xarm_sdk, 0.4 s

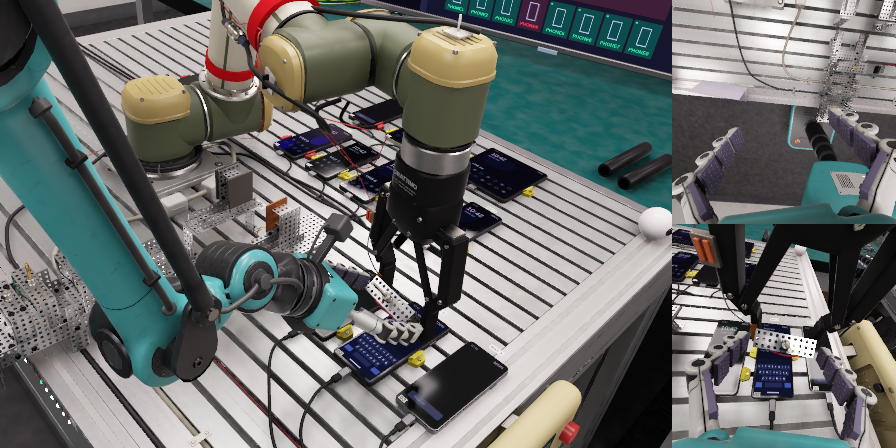R 755 -149 98, 82 -14 -56, -17 -99 0, 98. L 462 339 298, 0 0 -100, 31 -95 0, 116. Camera 266 -510 662, 59 55 -59, 72 -69 7
right.set_servo_cartesian([755.4, -149.0, 97.9, -179.6, -56.3, -9.8])
right.set_gripper_position(717)
left.set_servo_cartesian([462.4, 339.0, 297.7, -179.9, 0.2, 18.1])
left.set_gripper_position(850)

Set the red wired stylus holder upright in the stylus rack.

right.set_servo_cartesian([755.5, -147.9, 98.1, -179.8, -56.1, -9.7])
right.set_gripper_position(424)
left.set_servo_cartesian([461.6, 339.1, 298.0, -180.0, 0.2, 18.1])
